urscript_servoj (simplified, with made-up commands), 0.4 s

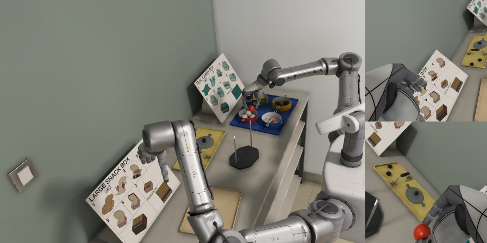R joints 108 105 -97 123 98 -53 21, 559 -417 1011, 0 0 -100, 94 34 0, 16, tips 15 27 134, 16 70 135, 7 47 74, -11 45 66. L joints 95 76 -37 90 102 -99 14, 603 350 1251, 0 -1 -100, -87 50 0, 104, tips 9 10 133, 25 -112 135, 6 -113 135, -11 -113 131. Torso joints 560. Base. Camera 36 987 1995, 47 -68 -56, -87 -47 -15
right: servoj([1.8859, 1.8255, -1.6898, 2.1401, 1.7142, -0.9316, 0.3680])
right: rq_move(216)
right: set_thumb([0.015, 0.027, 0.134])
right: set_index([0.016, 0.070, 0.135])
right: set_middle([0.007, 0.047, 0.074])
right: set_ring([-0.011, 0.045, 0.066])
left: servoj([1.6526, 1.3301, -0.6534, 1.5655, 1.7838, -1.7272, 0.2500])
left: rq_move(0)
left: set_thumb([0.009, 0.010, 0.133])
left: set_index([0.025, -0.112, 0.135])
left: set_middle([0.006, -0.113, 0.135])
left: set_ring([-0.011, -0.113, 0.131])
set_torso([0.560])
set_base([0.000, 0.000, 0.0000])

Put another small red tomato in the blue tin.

right: servoj([1.7478, 1.9618, -1.7443, 2.1576, 1.5176, -0.8526, 0.5215])
right: rq_move(253)
right: set_thumb([0.014, 0.032, 0.133])
right: set_index([0.016, 0.065, 0.135])
right: set_ring([-0.011, 0.045, 0.065])
left: servoj([1.6527, 1.3297, -0.6539, 1.5653, 1.7829, -1.7273, 0.2496])
set_base([0.000, 0.000, 0.0001])
